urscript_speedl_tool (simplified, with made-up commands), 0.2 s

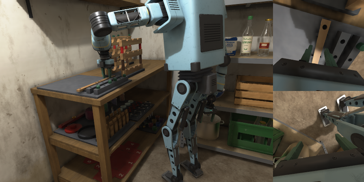R 559 740 1333, -14 99 -4, -93 -14 -34, 110. L -220 288 1199, 0 100 0, 89 0 -46, 41. Base. Camera 1172, -1 32 95, 100 4 0

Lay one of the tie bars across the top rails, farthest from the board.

right: speedl(in_tool([0.000, 0.000, 0.000, 0.00, 0.00, 0.00]), a=5)
right: rq_move(0)
left: speedl(in_tool([0.000, -0.001, 0.049, 0.02, -0.01, 0.00]), a=5)
left: rq_move(160)
set_base([0.000, 0.000, 0.00])
